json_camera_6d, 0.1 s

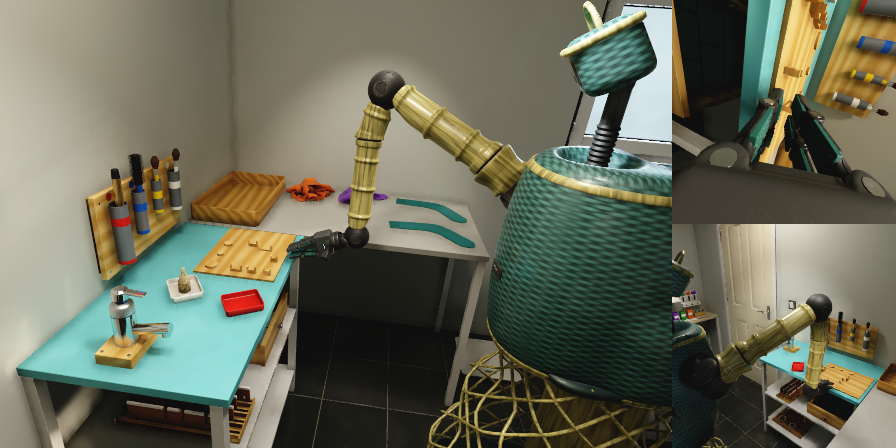R -148 93 1481, -95 23 22, -29 -91 -30, 14. Base. Camera 731, 7 -91 -40
{"arm": {"position": [-0.148, 0.093, 1.481], "rotation": [-0.132, 0.344, -0.930, -0.285, -0.911, -0.297], "gripper": 0.014}, "base": [0.000, 0.000, 0.000]}

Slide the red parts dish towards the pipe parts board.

{"arm": {"position": [-0.163, 0.100, 1.426], "rotation": [-0.150, 0.171, -0.974, -0.347, -0.932, -0.110], "gripper": 0.038}, "base": [0.000, 0.000, 0.000]}
